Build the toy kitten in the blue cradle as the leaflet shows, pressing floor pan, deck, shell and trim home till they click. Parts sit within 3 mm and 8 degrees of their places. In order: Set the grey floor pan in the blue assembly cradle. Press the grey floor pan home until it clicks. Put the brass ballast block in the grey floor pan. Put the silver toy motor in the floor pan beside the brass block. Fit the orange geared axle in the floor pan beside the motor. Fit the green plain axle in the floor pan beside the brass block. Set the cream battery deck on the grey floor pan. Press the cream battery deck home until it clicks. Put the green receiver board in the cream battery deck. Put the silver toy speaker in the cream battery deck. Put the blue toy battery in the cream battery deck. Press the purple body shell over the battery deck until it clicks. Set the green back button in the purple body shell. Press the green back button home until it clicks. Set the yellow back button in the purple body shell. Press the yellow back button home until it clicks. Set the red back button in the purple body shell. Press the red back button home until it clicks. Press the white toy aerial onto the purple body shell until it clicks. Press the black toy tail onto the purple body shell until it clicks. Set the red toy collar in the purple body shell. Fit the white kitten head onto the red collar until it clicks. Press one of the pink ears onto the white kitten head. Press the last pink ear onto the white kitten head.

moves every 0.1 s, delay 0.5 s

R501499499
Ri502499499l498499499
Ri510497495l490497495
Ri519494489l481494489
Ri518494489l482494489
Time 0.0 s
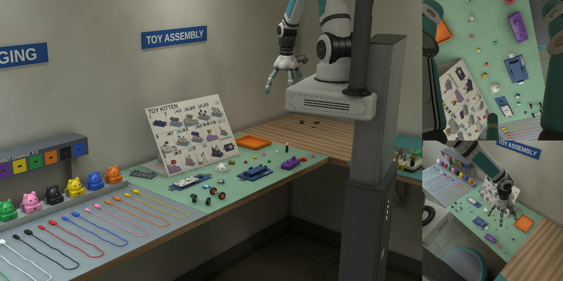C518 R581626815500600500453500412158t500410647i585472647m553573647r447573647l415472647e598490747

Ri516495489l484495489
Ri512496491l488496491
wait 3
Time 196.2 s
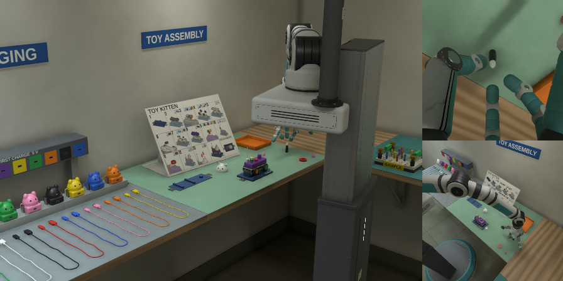C518 R589689840500600500447500585032t500476646i612464630m513519646r486519647l387463629e584563760

R501510499t500505500m498497500r503496500
R501516498
R501519499t500505500m498497500r503496500
R501517499t500505500i502499498m498497500r503496500
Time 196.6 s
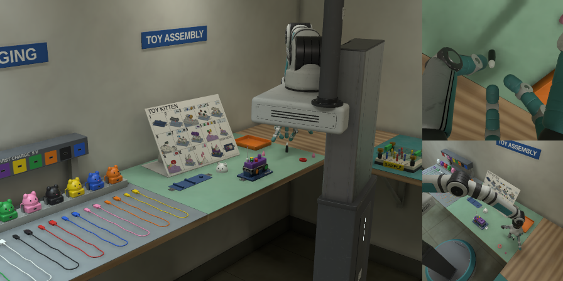C518 R589689840500600500447500585032t500476646i612464630m513519646r486519647l387463629e584563760

R500512499m498497500r503496500
R500506499t500505500m497497500r503496500
Rt500505500m497496500r503496500
Rt500505500r503495500
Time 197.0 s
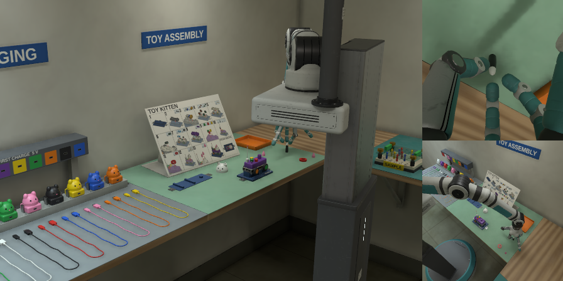C518 R589694840500600499447500585024t500480646i611464631m512516646r488516647l387463629e584567760

Rt500505500m497496500r504495499
Rt500500499m497496500r501499499
R500499498t500503498m499498499r503496498
Rt500510494i498501501m496494495r506492494l504501503
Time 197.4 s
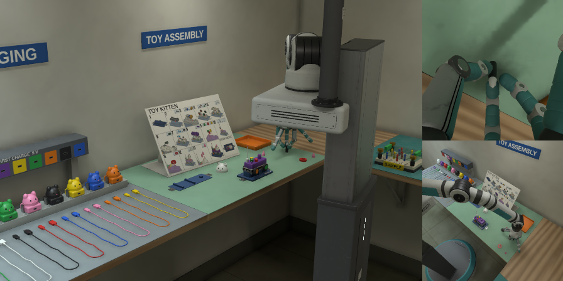C518 R589699840500600500447500585014t500486647i612464630m509513646r491512647l387463629e584574760

R500498499t500514493i495502505m494492494r508490493l506502505
R500492499i492502507l506502505
R500484497t500511493i493502505l506502505
R497473490501501500500i494502505m494492494l506502505
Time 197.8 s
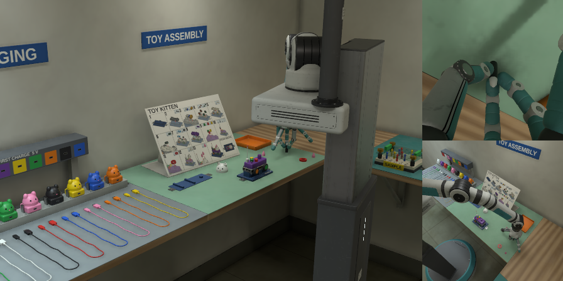C518 R589699840500600500447500585009t500488647i612464630m507510648r493510648l387463629e584574760

R493465481i496502503l506502504
R489459472500501500500t500512493i494502504r507490493l506502504
R486458464499501500500t500511494i496501502l506502504
R482460459499499500500t500512493i496501502l506502504
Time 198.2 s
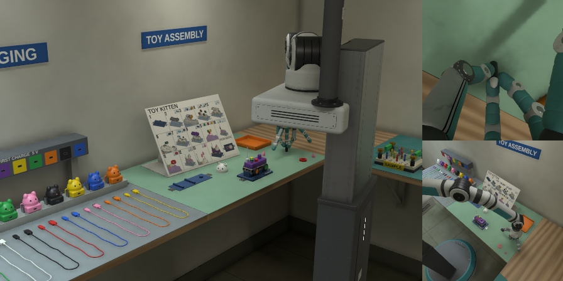C518 R589697840500600500447500585007t500490647i606465635m508510647r494509647l393465634e584572760

R479465457499497500500t500513492i496501502m493491493r508489492l507502504
R474472455499494500500t500515491i495502503m492489492r509487491l507502504
R472479453499492500500t500516490i495502503l506502503
R471485451499491500500i496501502
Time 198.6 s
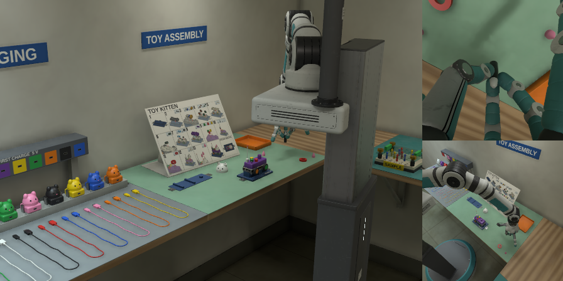C518 R586682831500600501448499585007t500490646i599468640m507510646r494509647l400467639e583551758

R471489450499491500500
R471492449499493500500
R473495448500494501500i498501501
R476497447500496501500
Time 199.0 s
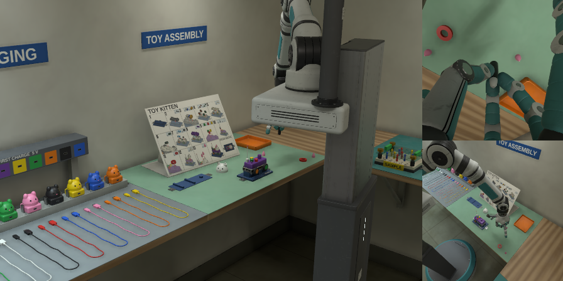C518 R575668813500600501443500582006t500490646i594469643m507510646r494509647l408470643e577527750

R478497446499497500500
R477497446499498500500
R476498448500498500500
R473501458500495500500
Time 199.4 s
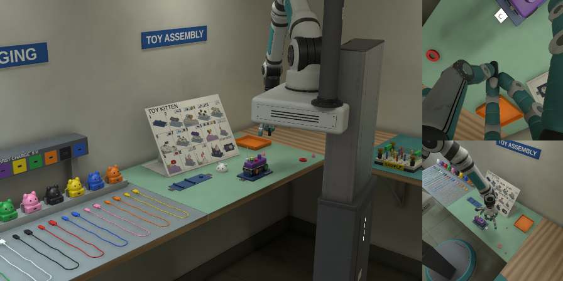C518 R562664792501600500434500575006t500490646i591470644m507510646r494509647l410470645e570514742

R472504470499493501500
R482509483
R494512494
R500508499500499500500
